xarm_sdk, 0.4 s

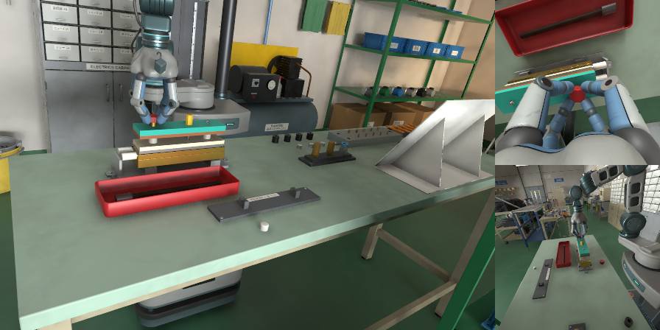R 403 -247 148, 0 0 -100, -82 -57 0, 24, tips 0 -21 156, 22 0 157, 0 21 156, -21 0 156. Base. Camera 1212 -486 404, -77 50 -40, 49 86 14
arm.set_servo_cartesian([402.7, -247.3, 147.6, 179.8, 0.1, -55.0])
arm.set_gripper_position(126)
arm.move_thumb(0.0, -21.3, 156.3)
arm.move_index(21.8, 0.0, 156.8)
arm.move_middle(0.0, 21.5, 156.5)
arm.move_ring(-21.0, 0.0, 156.5)
base.move(0.0, 0.0, 0.0)

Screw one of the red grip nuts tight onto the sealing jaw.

arm.set_servo_cartesian([402.9, -247.1, 148.4, 179.8, 0.1, -96.4])
arm.set_gripper_position(47)
arm.move_thumb(0.0, -8.8, 150.4)
arm.move_index(0.2, 0.0, 145.9)
arm.move_middle(0.0, 1.5, 146.3)
arm.move_ring(-1.1, 0.0, 146.3)
